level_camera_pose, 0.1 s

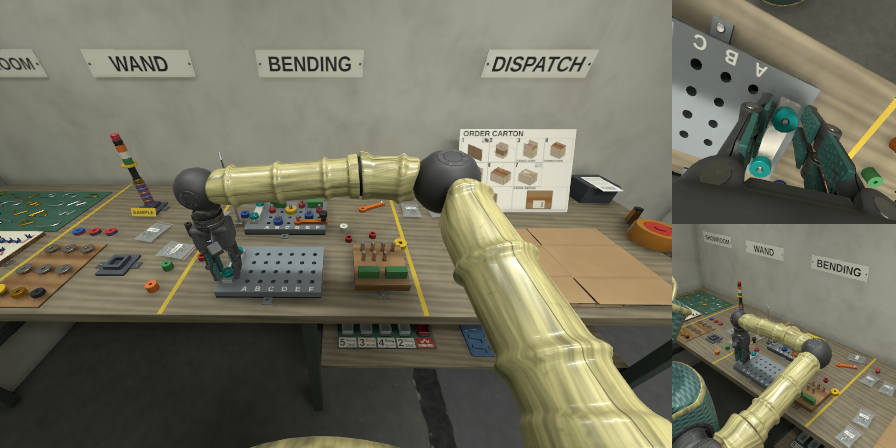R -280 482 453, 0 100 0, -99 0 -13, 35. Base. Head 7 37. Camera 1322, 0 60 80, 100 0 0
R430620363500600500401500487035 B500500500 E500500

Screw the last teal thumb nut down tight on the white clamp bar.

R430621363500600500400500496035
